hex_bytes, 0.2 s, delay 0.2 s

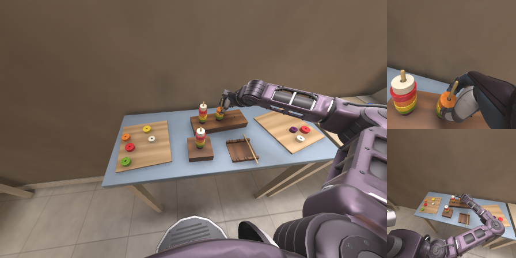R 126 390 454, -37 93 6, 13 -1 99, 31, tips 13 17 104, 20 60 106, 5 61 106, -8 35 49, -18 33 45. Base. Camera 1354, 0 76 65, 100 0 0

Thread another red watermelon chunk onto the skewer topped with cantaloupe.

8008008008008008008838008008008008198008008008008017F882C7FC806822800800800
